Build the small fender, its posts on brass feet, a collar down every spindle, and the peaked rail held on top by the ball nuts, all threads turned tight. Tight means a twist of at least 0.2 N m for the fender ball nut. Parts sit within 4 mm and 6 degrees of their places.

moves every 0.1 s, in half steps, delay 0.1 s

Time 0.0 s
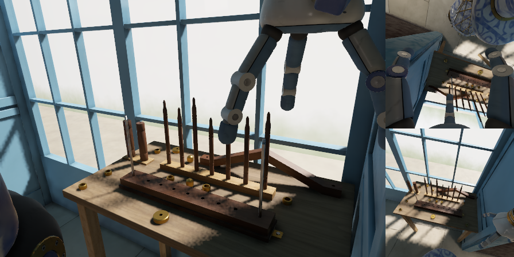C520 R526525317499600500425500566142t500418647i571541647m429541647e466457263

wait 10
R500494500
R500480500e500482500
R500464500e500464500
R500456500e500456500
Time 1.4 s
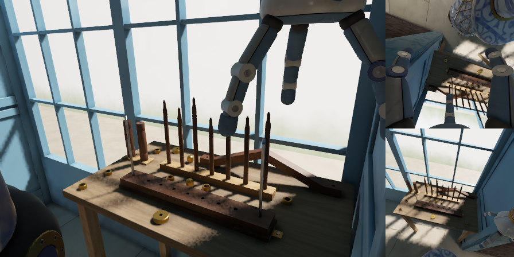C520 R526521317500600500425500566142t500418647i571541647m429541647e466453263

R500460500e500458500
R500468500e500462500
R500484500e500478500
hold
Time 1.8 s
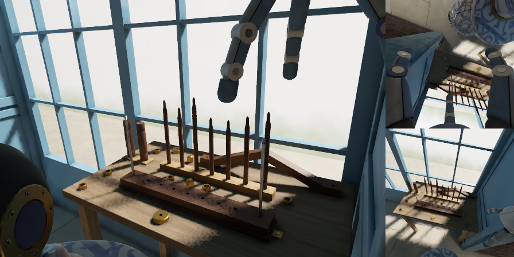C520 R526514317499600500425500566142t500418647i571541647m429541647e466445263

hold
hold
hold
B501502501
B506509504
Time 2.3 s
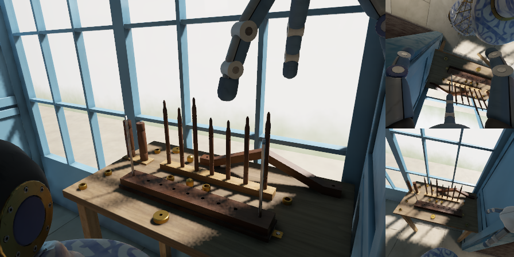C520 R526514317499600500425499566142t500418647i571541647m429541647e466446263

B513520509
B519531514
B525540518
B529547522
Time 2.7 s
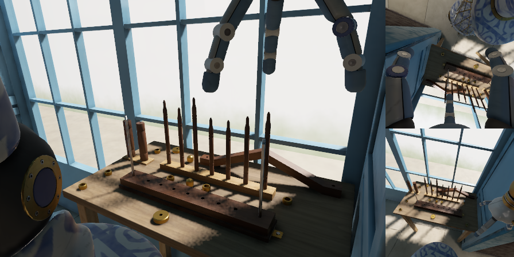C520 R520514334499600500423499563142t500418647i571541647m429541647e463446277

B531551524
B532553525
B533553524
B531551523
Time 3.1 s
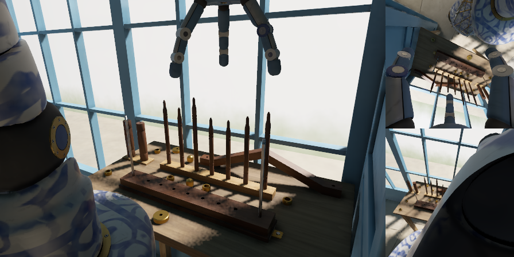C520 R508514365499600500418500558142t500418647i571541647m429541647e454446304

B528545520
B523537517
B517528513
B511517508
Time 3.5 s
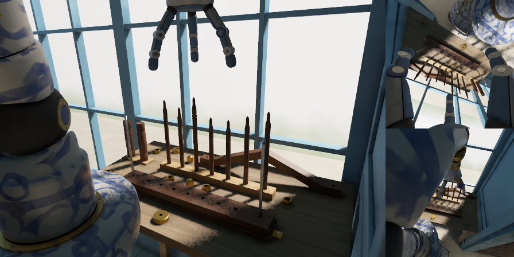C520 R497514387500600500415500553142t500418647i571541647m429541647e447446323

B504507503
hold
hold
hold
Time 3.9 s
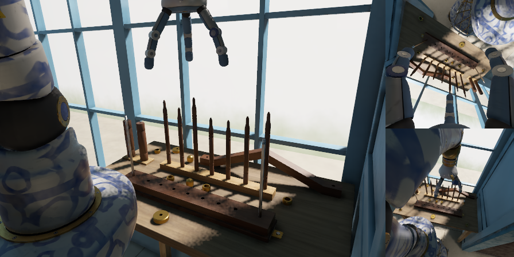C520 R496514388499600500415500553142t500418647i571541647m429541647e446446324

hold
hold
R500500500
R500500507t500506500i495497500m505497500
R500502512t500512500i490494500m510494500
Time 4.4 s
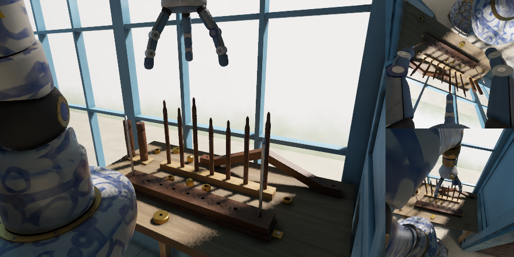C520 R496514389499600500415500553142t500418647i571541647m430541647e446445325

R501506523t500511500i490494500m510494500
R501510538t500509499i491495499m509495499
R501514554t500506500i491495500m509495500
R503518567500502500500t500505500i490495500m510495500
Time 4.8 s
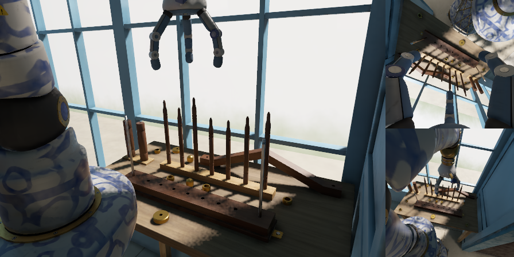C520 R496516395499600500415499553118t500433647i558533647m442533647e446444334

R502522577500510500500t500506500i490494500m510494500
R504524583502516499500t500507500i490494500m510494500
R507526584502522499500t500508500i490494500m510494500
R508528586502526499500t500508500i490494500m510494500
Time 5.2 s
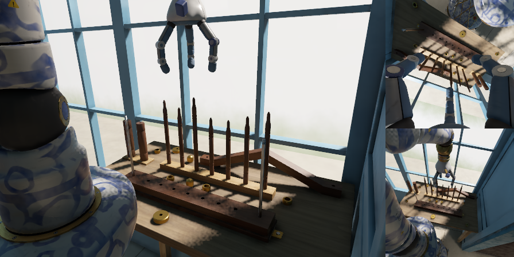C520 R496521412499600499420500560094t500440647i546526647m454526647e442444356

R509530584502528499500t500508500i490494500m510494500
R511532583502530499500t500508500i490494500m510494500
R510536582502530499500t500508500i489494500m511494500
R507538581502530499500t500511500i489494500m511494500
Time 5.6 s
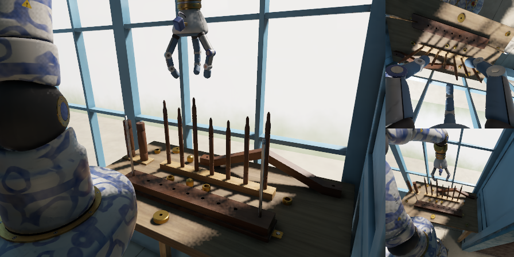C520 R498528430499600499434500575069t500451647i534519647m466519647e441450378

R502536577503526501500t500512500i489494500m511494500e498538575
R499532572503522501500t500512500i494496500m506496500
R494528564502516499500t500512500i495497500m505497500
R493522552502512499500t500513500i496498500m504498500
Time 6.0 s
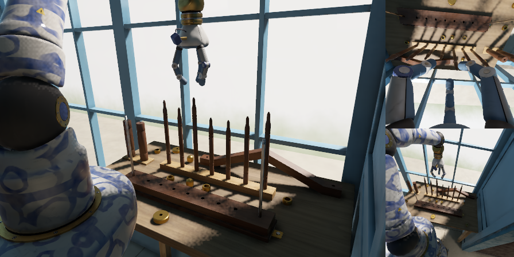C520 R499536446499600499449500586043t500465647i523513647m477513647e441459393

R495516537t500503499i495497498m505497498
R496512524t500512495i483490491m517490491
R498510511t500504500i500499500m501500500
R499510503t500508498i493496497m507496497
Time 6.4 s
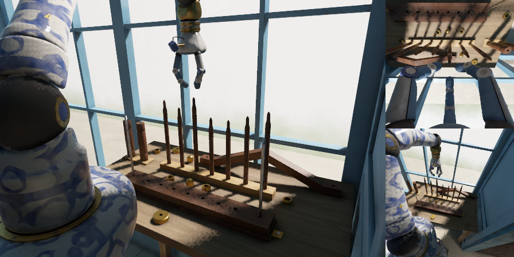C520 R497540454499600500452500588018t500478644i512507643m488507643e442462397

R500510500t500496502i508505504m492505504
R500508500t500498502
Rt500498502
hold
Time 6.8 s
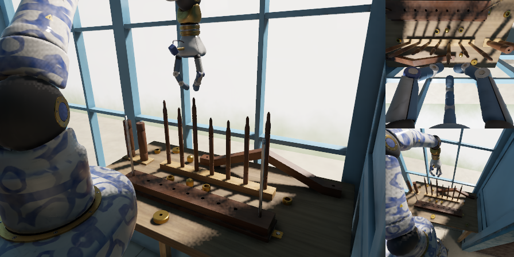C520 R497541454499600500452500588027t500477646i518510646m482511646e442462397

hold
hold
hold
R501512497
R502526496
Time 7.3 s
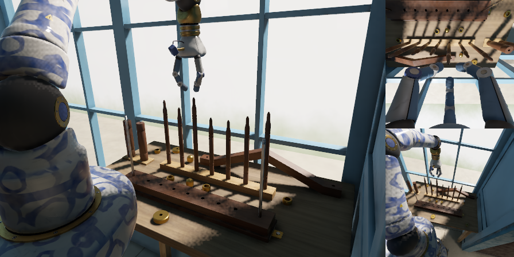C520 R497542454499600500452500588029t500477647i519511646m481511646e442462397

R504540495
R502548496
R502554499
R500554500e499516517
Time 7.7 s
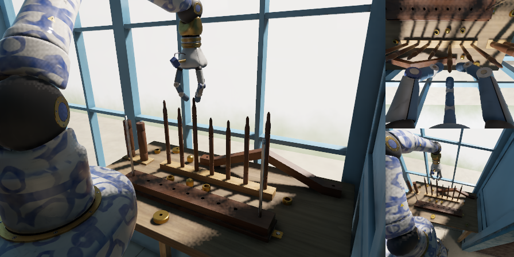C520 R498553453499600500452500588029t500477647i519511646m481511646e443464399

R500548500e498516516
R500536500e500512512
R500524500e501508509
R500516500e500504504
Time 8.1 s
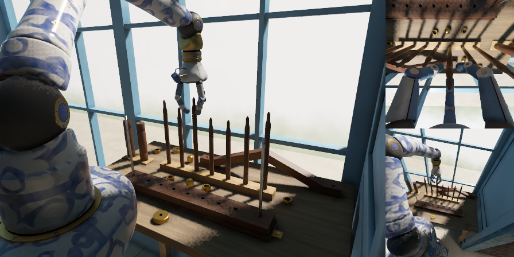C520 R498561453499600500452500588029t500477647i519511646m481511646e443467402

Re501502502
R500502500
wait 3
Rt500506500i495497500m504497500
Rt500512500i491494500m509494500
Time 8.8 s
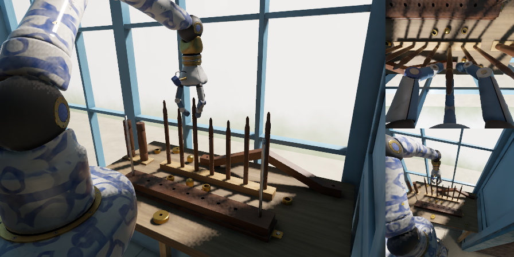C520 R498562453499600500452500588029t500478647i519511647m481511647e443467403

Rt500502499i498499499m502498499
Rt500505498i493496497m508496497
Rt500504500i496498500m504498500
Rt500503501i498499501m502499501
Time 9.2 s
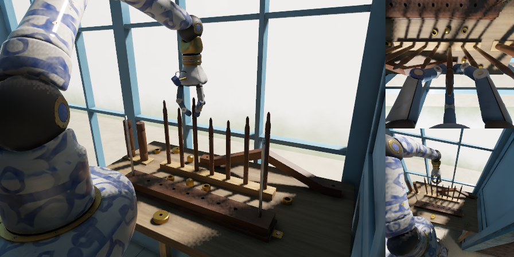C520 R498562453499600500452500588013t500485646i513507645m488507645e443467403

Rt500500499i499500499m501500499
Rt500503497i494496496m506496496
Rt500507495i490494493m511494493
Rm510494494
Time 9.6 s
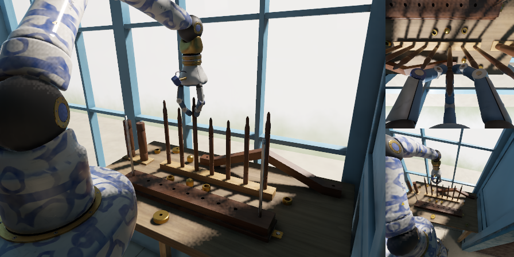C520 R498562453499600500452500588011t500487645i512506645m489506645e443467403

R500492500
R500480500m509495495
R501472497
R501470497501500502500i491496495
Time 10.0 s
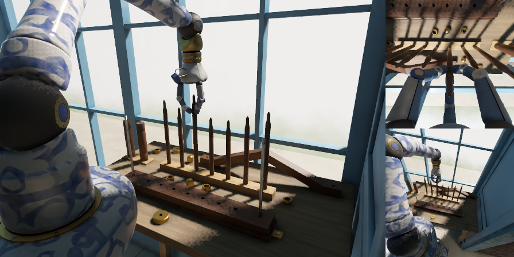C520 R498559453499600500452500588010t500487645i511506645m489506645e443466401

R499474487
R497480466
R493484441
R488480419e481458445
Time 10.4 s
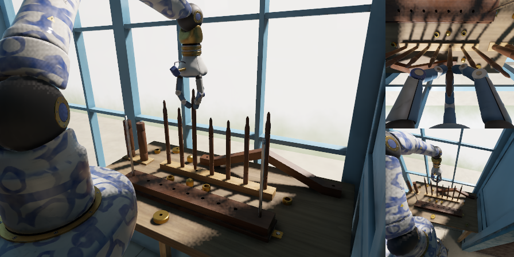C520 R497554446499600501452499588010t500487645i511506645m489506645e442461395

R483480404
R479484390
R479490394
R481496412
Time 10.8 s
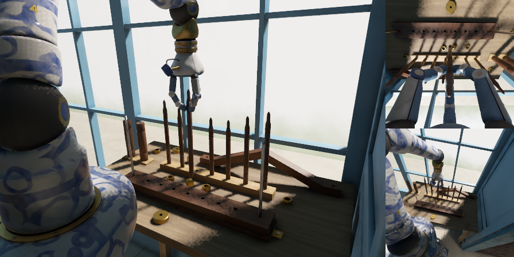C520 R493551424499600502452498588010t500487645i511506645m489506645e439450377

R485502436
R491504456
R495502474498502501500
R497500488
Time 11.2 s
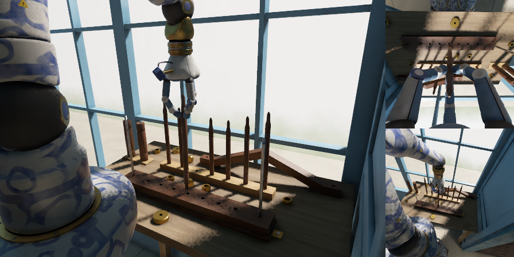C520 R491551414499600501453499588010t500487645i511506645m489506645e440446367

R498500494
hold
hold
hold
hold
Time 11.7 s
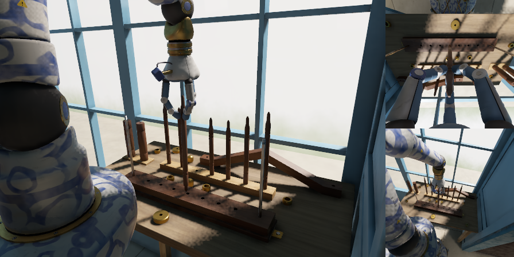C520 R491551413499600501453499588010t500487645i511506645m489506645e440446366

hold
R500502500
R498506501501500497500
R498510501
R497510499501500497500
R500510500
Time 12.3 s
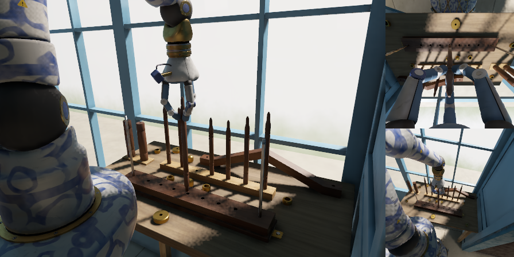C520 R491553413500600501453499588010t500487645i511506645m489506645e440446366

R500510500
R500512500
R500512500
R500510500e494504513
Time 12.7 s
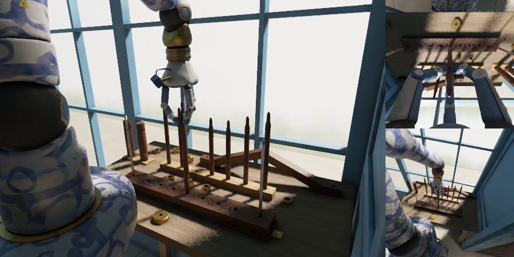C520 R491555413501600501453500588010t500487645i511506645m489506645e439447368

R500510500
R500512500m510495494
R501512497
hold
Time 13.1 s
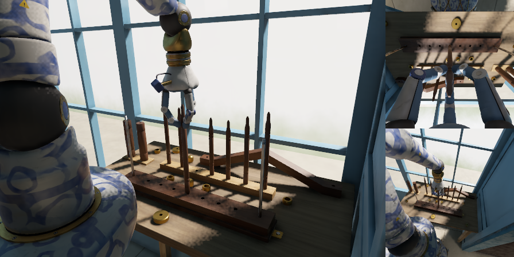C520 R491558413501600501453500588010t500487645i511506645m489506645e439448371

R500502500
hold
hold
Rt500505498i492496496m509496495
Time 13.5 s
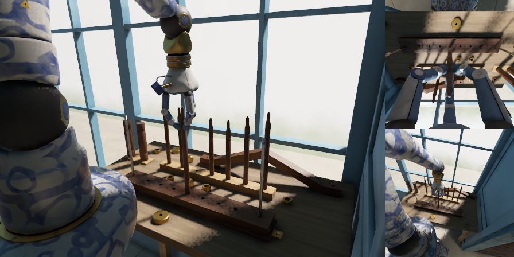C520 R491558413501600501453499588011t500486645i512506645m489506645e439448371

Rt500502499i496498498m504498498
Rt500499500i501500500m499500500
Ri501501500
Rt500499500i501501500m499501500
Rt500498500i502501500m498501500
Rt500496500i503502500m497502500
Rt500496500i503502500m496502500
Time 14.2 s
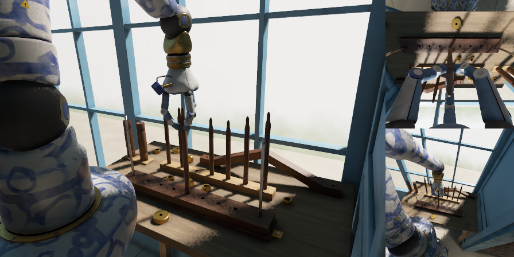C520 R491558413501600501453499588017t500483645i514508645m486508645e439448371

Rt500496501i504502501m496502501
Rt500497501i503502501m497502501
Rt500497501i503502501m498502501
R500484500m498501501
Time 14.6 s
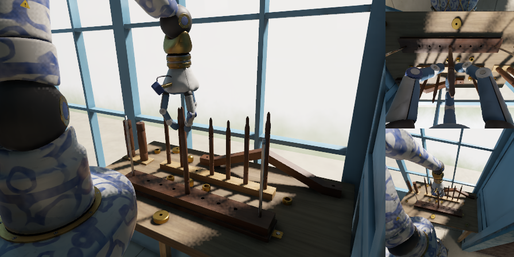C520 R491558413501600501453499588026t500479646i518510646m482510646e439448371

R500462500
R499446498
R500440500
R502444511
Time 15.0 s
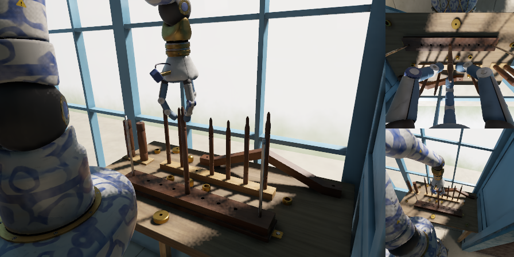C520 R491548413501600501453499588028t500478647i519511646m481511647e440445362

R506454527
R508466557
R510476589
R498490611m500501500e481536603
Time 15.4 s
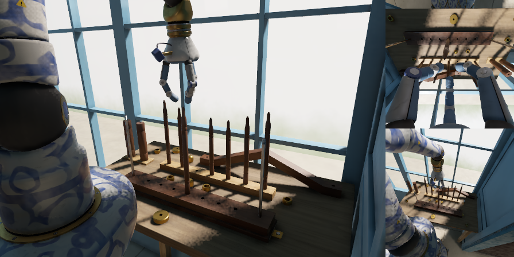C520 R492540425501600501453500588028t500478647i519511646m481511647e438447371

R480504620
R461516620501500502500
R450526614
R442536606
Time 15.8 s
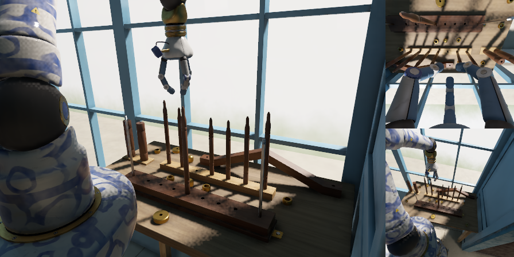C520 R485543450500600500453500588028t500478647i519511646m481511647e434457390

R440542598e479548563
R448542581501500502500e481546555
R461540558
R478542533
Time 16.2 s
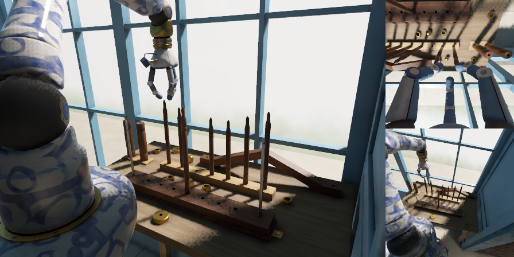C520 R474552467499600499453501588028t500478647i519511646m481512647e431467402

R490546514
R497548502
R500550500
R502542499
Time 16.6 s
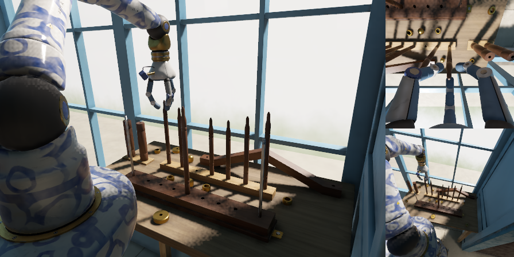C520 R472562469499600500453500588028t500478647i519511646m481512647e431470406

R502532499
R500516500
R499506498
hold
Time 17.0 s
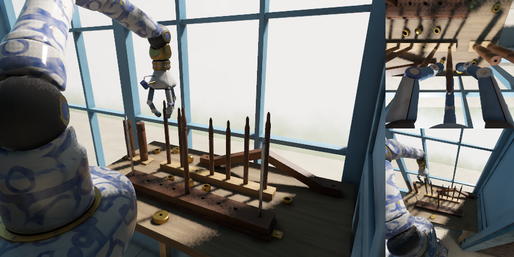C520 R473567469499600500453500588028t500478647i519511646m481512647e431472407

hold
hold
Rt500504500i497498500m504497500
Rt500510500i492496500m509495500
Rt500505500i496498500m503498499
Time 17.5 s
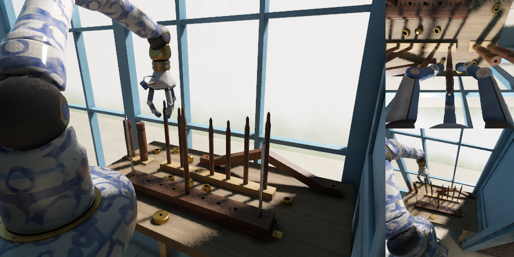C520 R472567469499600500453499588021t500482647i516509647m484509647e431472407

Rt500505498i494497498m506496497
Rt500503500i498499500m503498500
Rt500504501i497498501
Rt500500499i499499500m501500500
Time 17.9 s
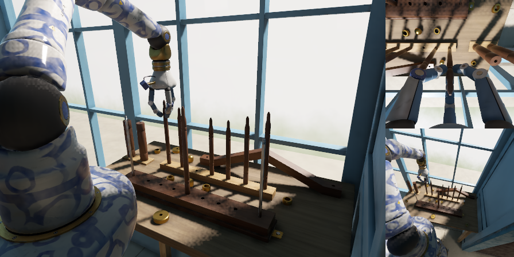C520 R472567469499600500453499588013t500487647i513508647m488507647e431472407

Rt500503497i494496496m506497496
Rt500507495i489494493m510494493
Rt500508496m510494493
R500496500
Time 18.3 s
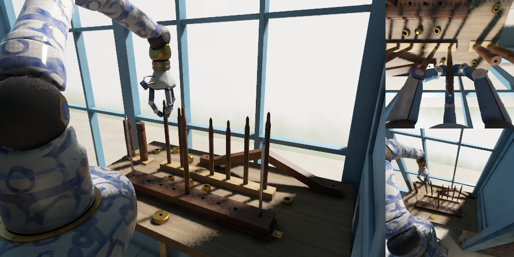C520 R472567469499600500453500588010t500487645i512506646m489506645e431472407

R500486500
R500474500m509495495
R500470500e494494494
R502470496
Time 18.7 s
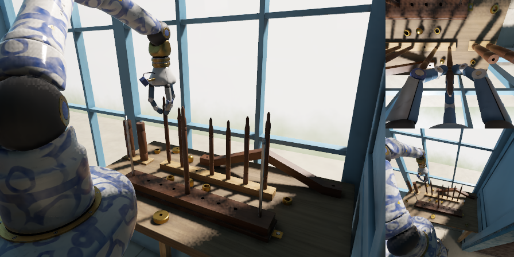C520 R472562469499600500453499588010t500487645i512507645m489506645e430470406

R505478482
R508484461
R510482441
R512480423
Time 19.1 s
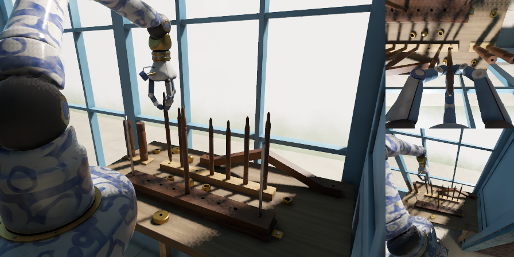C520 R474558461499600500453499588010t500487645i512507645m489506645e430465400

R512478404
R509480392
R512486385e505450419
R515496390e509460425
